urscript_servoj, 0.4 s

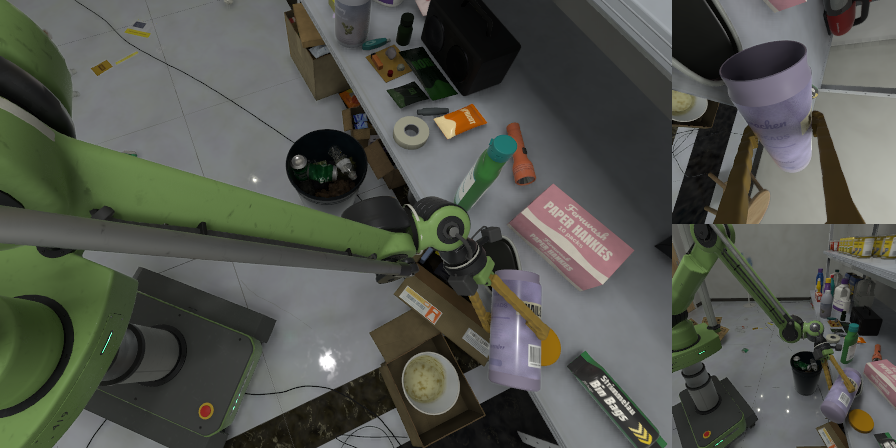R joints -35 48 142 -53 63 147, 861 348 91, 77 -32 -55, 58 2 81, 80. Torso joints 191. Camera 586 178 739, -13 35 -93, 94 35 0
servoj([-0.6072, 0.8313, 2.4782, -0.9226, 1.0921, 2.5729])
rq_move(41)
set_torso([0.191])

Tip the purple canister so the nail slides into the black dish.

servoj([-0.6452, 0.9025, 2.4864, -1.0805, 1.1795, 2.5162])
rq_move(66)
